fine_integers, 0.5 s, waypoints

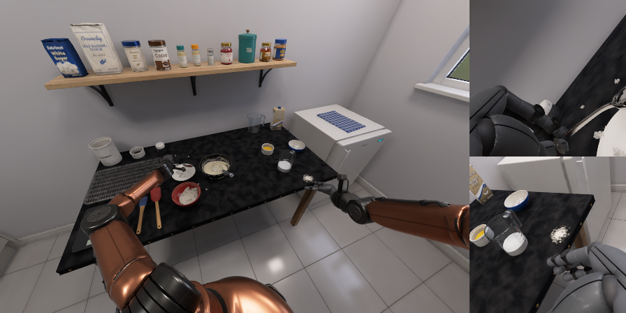R 562 -89 239, 25 86 -43, 80 -44 -41, 81, tips 13 -10 103, 18 89 104, 3 90 105, -11 90 102. L 521 662 101, 31 31 -90, -67 -59 -44, 0, tips 12 -33 104, 20 -42 105, 5 -45 105, -8 -36 47. Camera 57 35 760, 68 31 -66, 41 -91 0
56180,-8883,23873,-19585,-8415,-8523,8060,1252,-1033,10330,1775,8897,10428,330,8961,10529,-1055,8988,10218,52127,66246,10145,-24687,11014,-2242,0,1237,-3260,10393,2012,-4156,10520,543,-4467,10505,-837,-3580,4720

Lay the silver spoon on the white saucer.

56181,-8882,23871,-19583,-8408,-8523,8060,1251,-1032,10330,1776,8897,10428,329,8961,10529,-1056,8988,10219,51621,66946,8113,-25216,10912,-2668,0,1737,-4960,9693,1728,-3184,10031,443,-3766,10203,-835,-3583,4713
